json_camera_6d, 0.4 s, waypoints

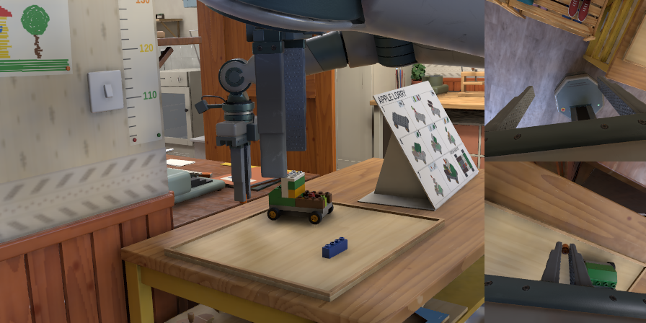R 1 72 1321, 5 98 20, 44 -20 88, 15. L 47 -11 649, 5 98 20, 24 -20 95, 128. Base. Camera 1212, -5 -98 -20
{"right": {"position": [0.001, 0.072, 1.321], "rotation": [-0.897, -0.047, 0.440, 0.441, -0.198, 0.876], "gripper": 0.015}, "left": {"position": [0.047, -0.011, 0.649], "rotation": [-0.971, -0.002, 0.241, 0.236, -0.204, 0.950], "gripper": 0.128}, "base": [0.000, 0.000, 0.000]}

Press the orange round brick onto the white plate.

{"right": {"position": [0.045, -0.009, 1.322], "rotation": [-0.893, -0.053, 0.447, 0.448, -0.200, 0.871], "gripper": 0.000}, "left": {"position": [0.047, -0.011, 0.649], "rotation": [-0.971, -0.003, 0.241, 0.236, -0.205, 0.950], "gripper": 0.128}, "base": [0.000, 0.000, -0.001]}
